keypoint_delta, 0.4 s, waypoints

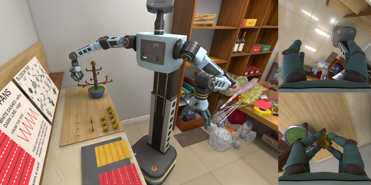R -568 537 1261, 0 100 0, -99 0 15, 12, tips 19 -13 129, 19 15 130, -19 11 129, -19 -17 130. L 294 465 587, 0 100 0, -76 0 65, 112, tips 19 66 131, 19 -66 131, -19 -66 131, -19 66 131. Base. Camera 751, 1 47 88, 100 -2 0

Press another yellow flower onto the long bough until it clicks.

R498499490490501500514501497t499505498i500485494m500492497r500517493 L500500500500500500500500500 B500500500
